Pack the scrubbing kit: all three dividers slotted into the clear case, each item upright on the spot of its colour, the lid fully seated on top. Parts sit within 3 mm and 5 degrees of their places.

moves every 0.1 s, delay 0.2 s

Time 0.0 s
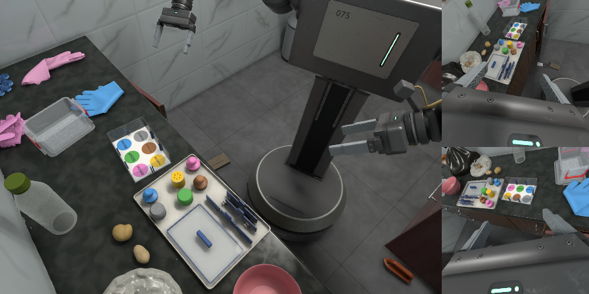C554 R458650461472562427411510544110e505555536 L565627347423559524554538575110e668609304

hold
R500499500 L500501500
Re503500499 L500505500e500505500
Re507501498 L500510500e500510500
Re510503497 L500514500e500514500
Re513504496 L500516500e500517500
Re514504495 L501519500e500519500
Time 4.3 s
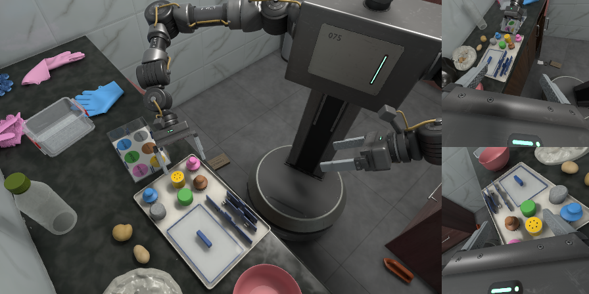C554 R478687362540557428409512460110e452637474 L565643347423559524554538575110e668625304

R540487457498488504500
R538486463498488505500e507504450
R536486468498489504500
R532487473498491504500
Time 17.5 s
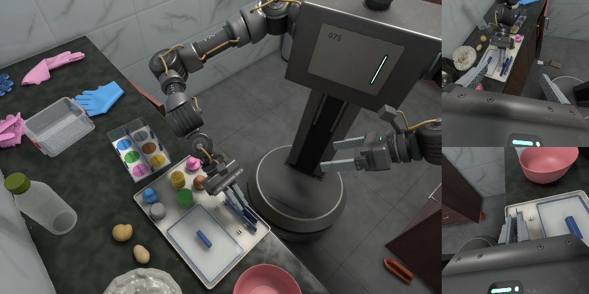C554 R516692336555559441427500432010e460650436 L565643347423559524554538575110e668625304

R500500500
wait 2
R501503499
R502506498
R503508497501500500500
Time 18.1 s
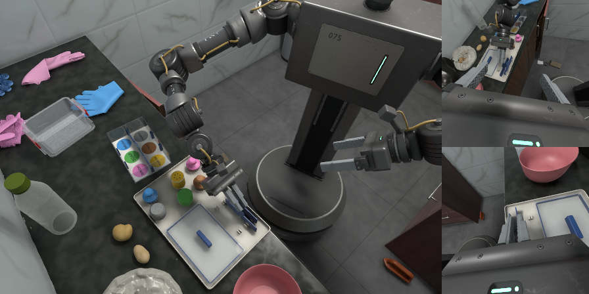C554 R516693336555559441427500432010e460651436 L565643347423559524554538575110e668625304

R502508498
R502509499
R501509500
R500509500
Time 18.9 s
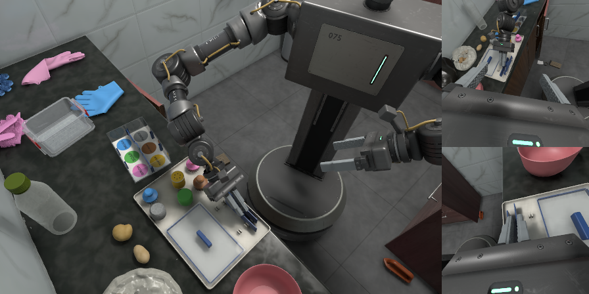C554 R517699335555559441427500432010e462654435 L565643347423559524554538575110e668625304

hold
hold
R500500500500500500491
hold
hold
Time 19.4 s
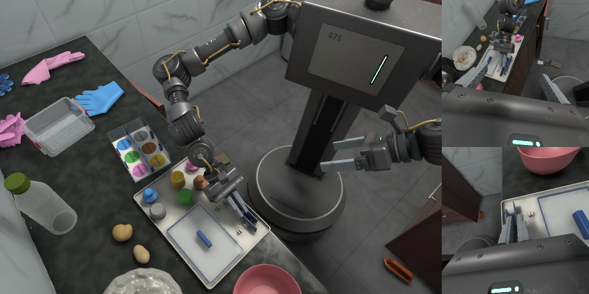C554 R517701335555559441427500432010e462655435 L565643347423559524554538575110e668625304

hold
hold
hold
R500492501
R500482500e495487499
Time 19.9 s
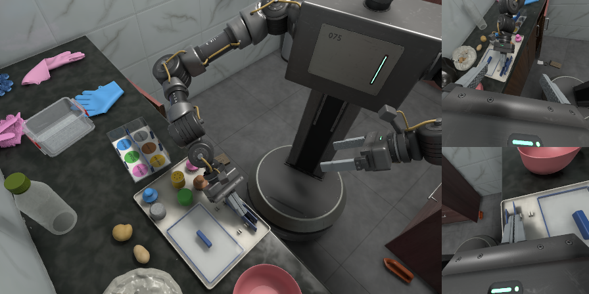C554 R517701335555559441427500432001e462655435 L565643347423559524554538575110e668625304

R500468500
R499459501500501500500
R492454505500504500500
R483457511500509500500
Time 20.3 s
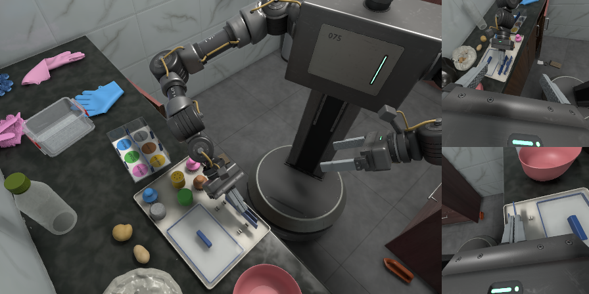C554 R517688335554559441426500433001e460648435 L565643347423559525554538575110e668625304

R471471518500514500500
R465487523500518500500
R460497525500520500500
R459499525500521500500
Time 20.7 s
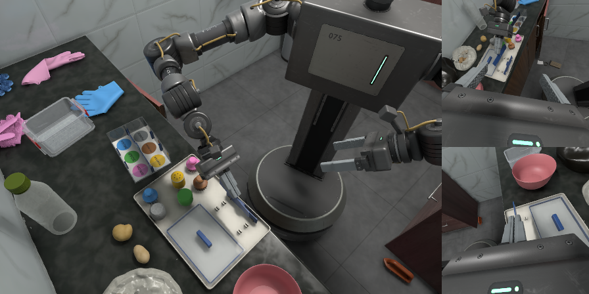C554 R507678341544560433416500446001e455642445 L565643347423559525554538575110e668625304

R460500525500521500500
R460500526500520500500
R460500526500520500500
R459499527500521500500
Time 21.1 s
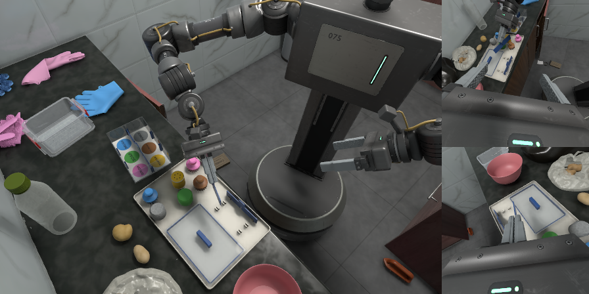C554 R492678351523560423404500471001e453641462 L565643347423559525554538575110e668625304

R459500527500521500500
R459499527500521500500
R459500527500520500500
R459500528500521500500
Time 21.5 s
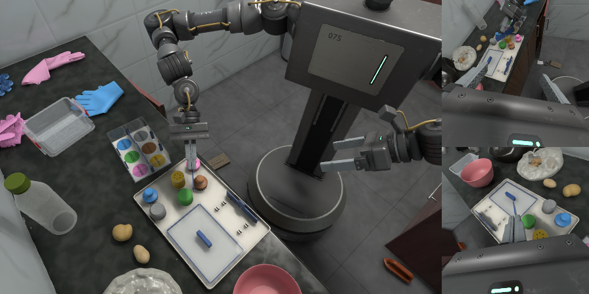C554 R476678362501559420400500499001e452637477 L565643347423559525554538575110e668625304

R459500528500521500500
R460499528500521500500
R460499528500520500500
R459500529500521501500
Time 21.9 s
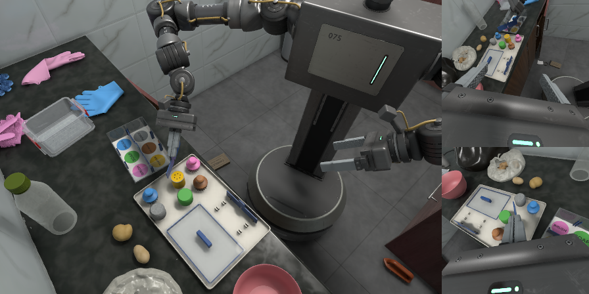C554 R460678373478559422404501527001e454634487 L565643347423559525554538575110e668625304

R460500529500521501500
R459499530501521500500
R459499530501521500500
R460499530500521500500
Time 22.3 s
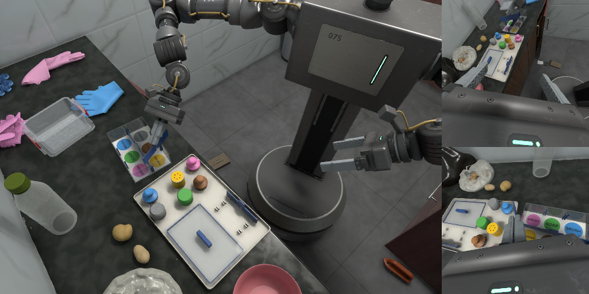C554 R444678385458559432415500553001e455630494 L565643347423559525554538575110e668625304

R461500530500521500500
R462501529500520500500
R467507525500517500500
R474515520500514500500
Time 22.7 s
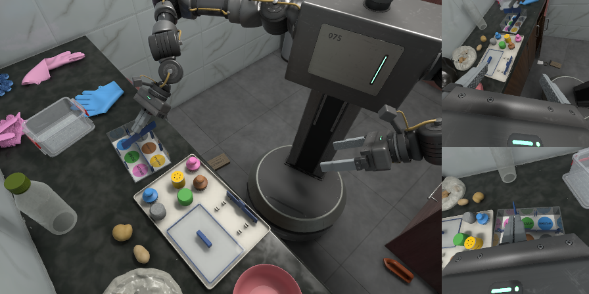C554 R429677397441560446433501574001e456628498 L565643347423559524554538575110e668625304

R486518512
R495515504
R500510501
R501506500
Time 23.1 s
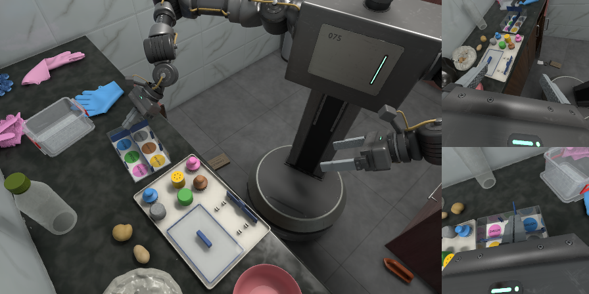C554 R422683403434560454443501582001e457628499 L565643347423559524554538575110e668625304

hold
hold
hold
R500503500500501501500e500499497
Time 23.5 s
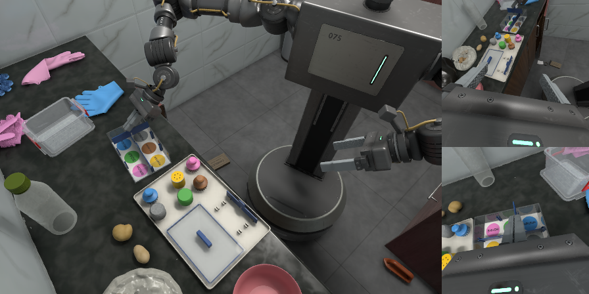C554 R422685403434560454443501582001e457629499 L565643347423559524554538575110e668625304

R500506499
R500509499
R500512500
R500513501
R501513501
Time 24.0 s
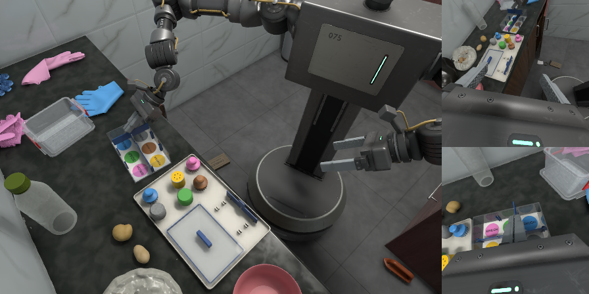C554 R422687403433559454443500582001e457629498 L565643347423559525554538575110e668625304

R501513500
R500514500501500500500
R500513500
R500513500
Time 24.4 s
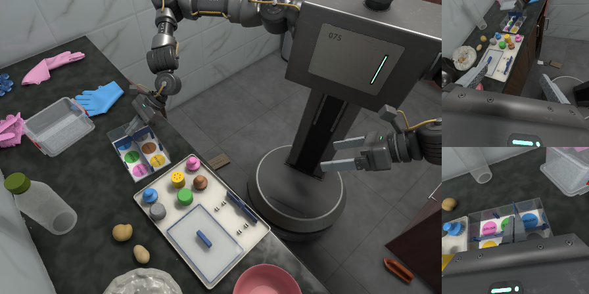C554 R422692403433559454443500582001e457631498 L565643347423559524554538575110e668625304

R500514500
R500514500
R500513500
R500512500
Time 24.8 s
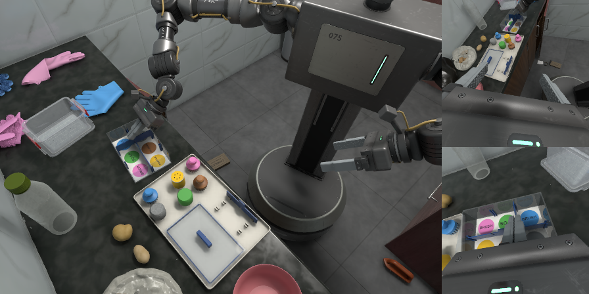C554 R422697403433559455444499583001e457633497 L565643347423559524554538575110e668625304

R500509500
R500506500500500499500
R500504500
hold
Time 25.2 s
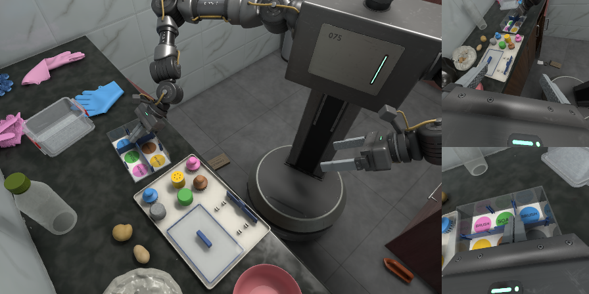C554 R422701403433559455444499583001e457634497 L565643347423559524554538575110e668625304

hold
R500503500501500500512
R500501500
R499500500500500500500
hold
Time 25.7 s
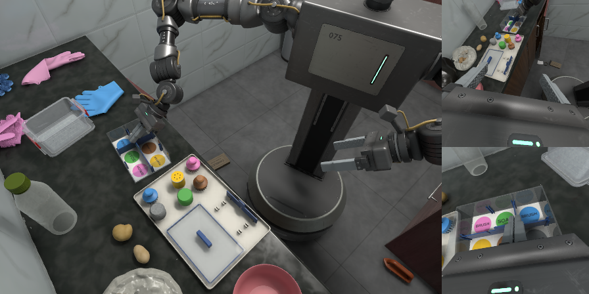C554 R422701403433560455444499583012e457635497 L565643347423559524554538575110e668625304

hold
R501499500
hold
hold
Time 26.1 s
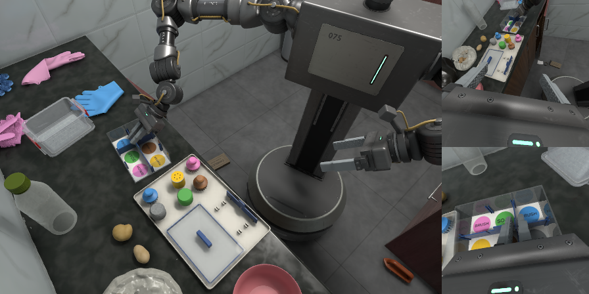C554 R422701403433559455444499583013e457634497 L565643347423559524554538575110e668625304

hold
hold
R500483500
R502467498500499500509
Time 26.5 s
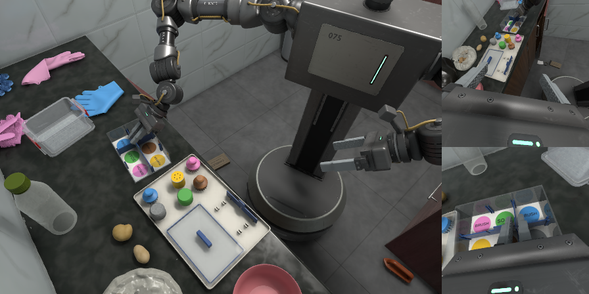C554 R422701403433559455444499583013e457634497 L565643347423559524554538575110e668625304

R508458494500496500500
R518464488500491500500
R528477481500486500500
R535491475500481500500
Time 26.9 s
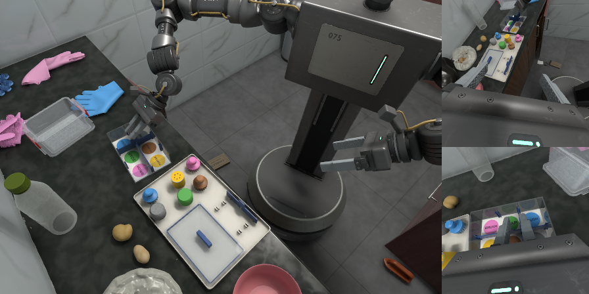C554 R425688401436559451439500579022e456630498 L565643347423559524554538575110e668625304

R539500472501479500500
R539500472500479500500
R540500473500479500500
R541500473500479499500
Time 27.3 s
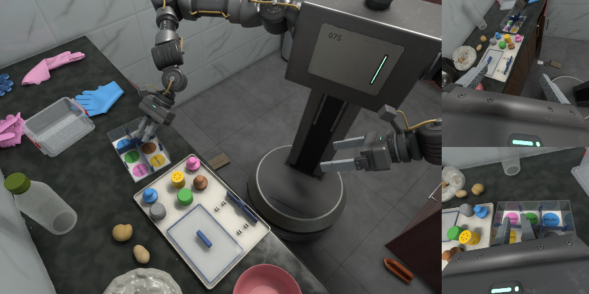C554 R439685390451560437421499561022e456631497 L565643347423559524554538575110e668625304

R541500474500480499500e497505487
R540500474500480500500
R541500474500479500500
R541501475500479500500
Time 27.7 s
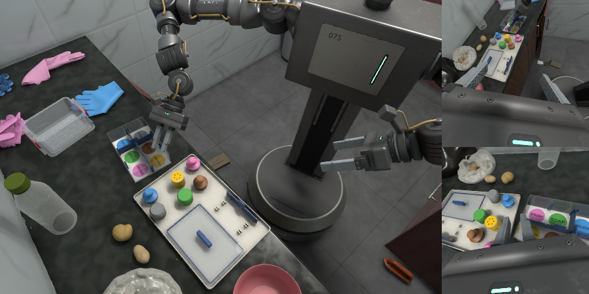C554 R455685380470560426407499537022e455633492 L565643347423559524554538575110e668625304

R541500475500479500500
R541500475500479500500
R540499475500479500500
R540500476500479499500
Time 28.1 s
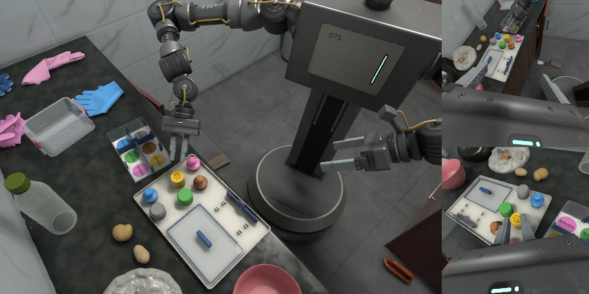C554 R471686369492560420400499509022e454637484 L565643347423559524554538575110e668625304

R540501476500479499500
R541501477500480500500e499507467
R541500477500480500500
R541500477501480500500
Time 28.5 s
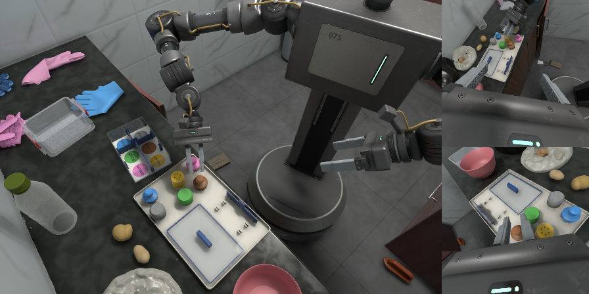C554 R486686359515560421402499481022e453642472 L565643347423559524554538575110e668625304

R540500477501479500500
R540500478500479500500
R540500478500479500500
R539502480500480500500
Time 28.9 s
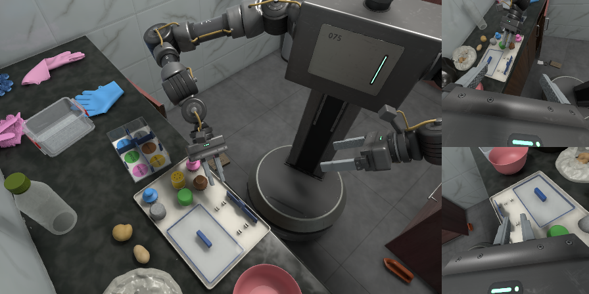C554 R502686350536560429411499455022e454644457 L565643347423559524554538575110e668625304

R533508482500483500500
R525515486500487500500
R514518492500492500500
R506515498
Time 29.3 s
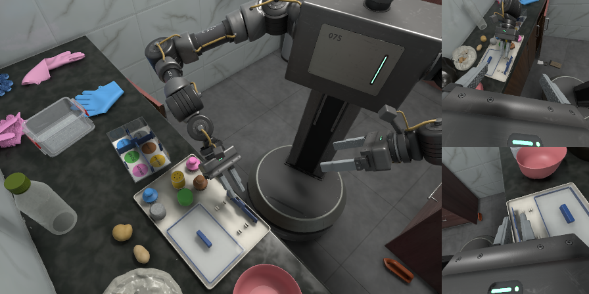C554 R515689343551561439424499435022e457647443 L565643347423559524554538575110e668625304

R500511501
R500505501
hold
hold
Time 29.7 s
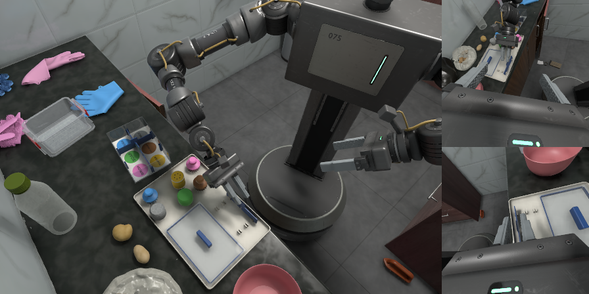C554 R517694342553561441426500433022e458649441 L565643347423559524554538575110e668625304

hold
hold
R502504498500500499500
R505509497
R505514498
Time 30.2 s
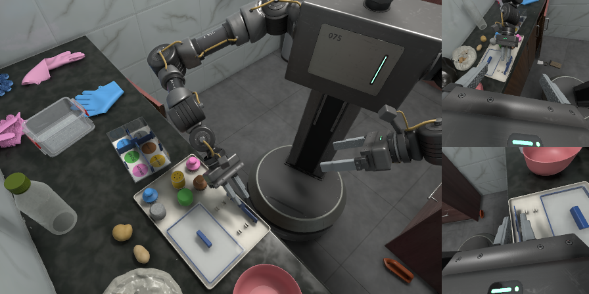C554 R517694342553560441426500433022e458650441 L565643347423559524554538575110e668625304

R502515499
R500512500
R500509500
hold
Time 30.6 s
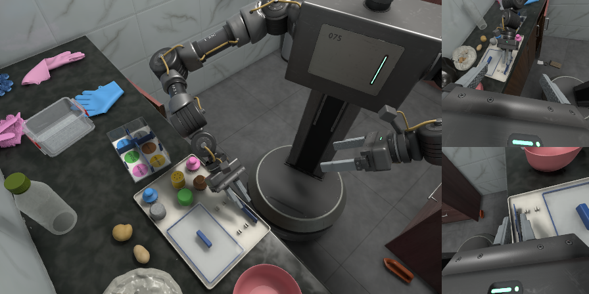C554 R518699341554560441426500433022e460653441 L565643347423559524554538575110e668625304

hold
hold
R500500501500500500478
hold
hold
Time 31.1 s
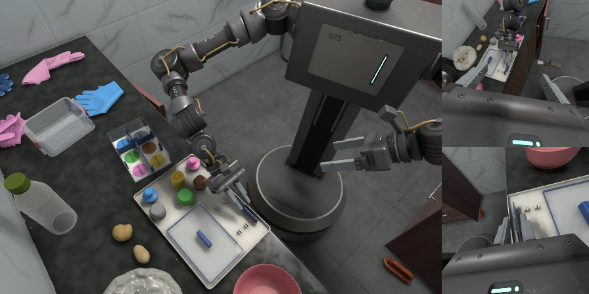C554 R518700341554560441426500433022e460653441 L565643347423559524554538575110e668625304

hold
hold
hold
R500491500
R500482500
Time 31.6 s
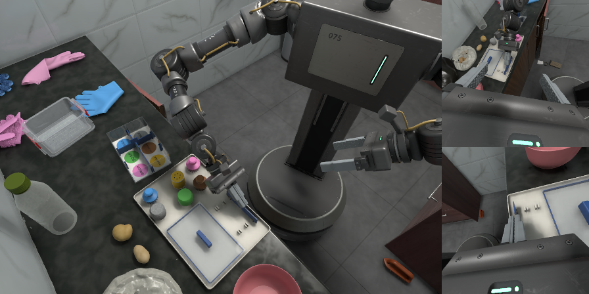C554 R518701341554560441426500433001e460654441 L565643347423559525554538575110e668625304

R500468499
R499460500500501500500
R492455503500504500500
R484457508500509500500e489474513
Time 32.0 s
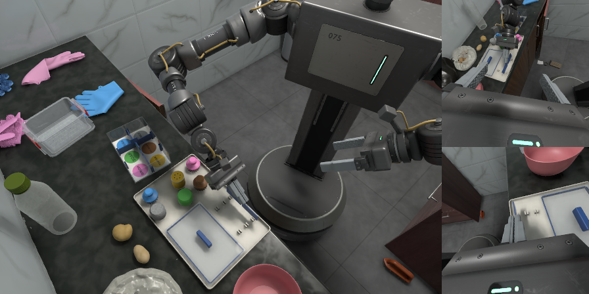C554 R518690341553560440426500433001e458648440 L565643347423559525554538575110e668625304

R474470512500514500500
R468487515500518500500
R464498517500520500500
R463499517500521500500
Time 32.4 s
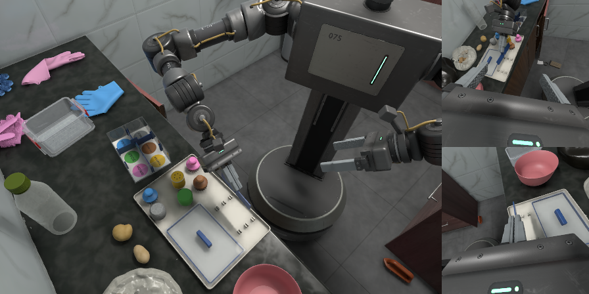C554 R507678346540560431413500450001e454641449 L565643347423559525554538575110e668625304

R464499517500520500500
R464500517500520500500
R464500518500520500500
R463499518500521500500
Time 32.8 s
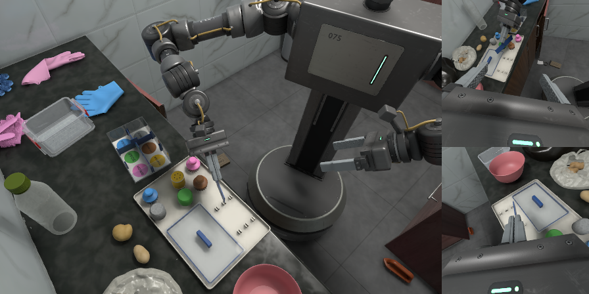C554 R495678352522560423404500472001e452640462 L565643347423559525554538575110e668625304

R463500518500521500500
R463500519500521500500
R463500519500521500500
R463499519500520500500
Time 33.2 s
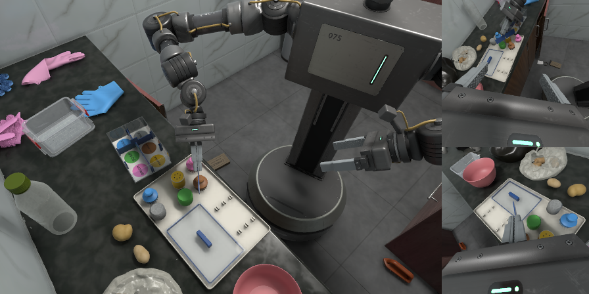C554 R480678360500560420400500500001e452638472 L565643347423559525554538575110e668625304

R463499519500520500500e500490515
R463499520500521500500
R463500520500521500500
R463500521501521500500
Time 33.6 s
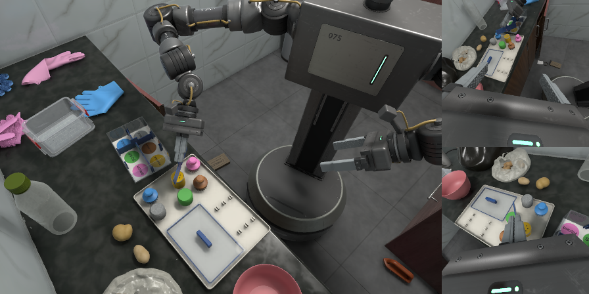C554 R466677368478560423404501528001e452634478 L565643347423559525554538575110e668625304

R463500521501520500500
R463499521500521500500
R464499521500521501500
R464499521500521501500
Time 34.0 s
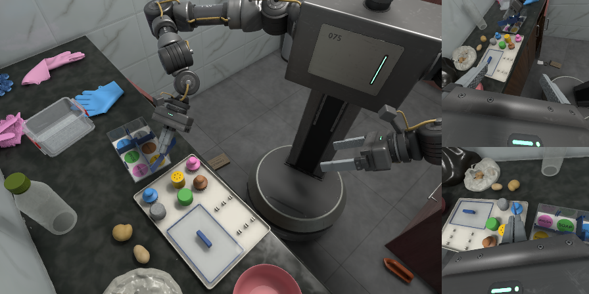C554 R452677376458560432415501553001e452632481 L565643347423559524554538575110e668625304

R464500522501521500500
R465501521501520500500
R470508519501518500500
R477516515500514500500
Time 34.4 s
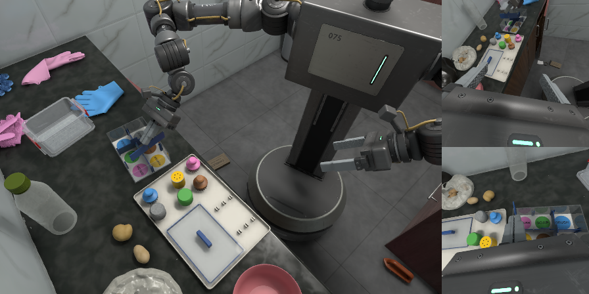C554 R438677385441560446433501574001e452631479 L565643347423559524554538575110e668625304

R487518508500508500500
R495515503
R499510501
R501506500
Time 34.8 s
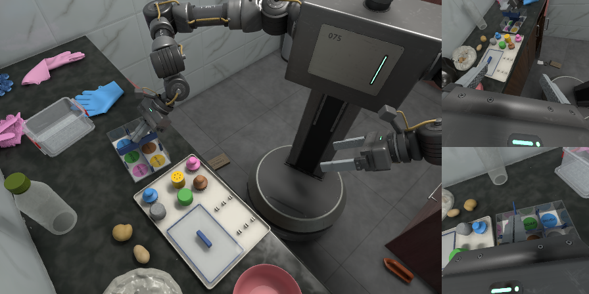C554 R432683389435560455443501582001e452633478 L565643347423559524554538575110e668625304

hold
hold
hold
R501502500
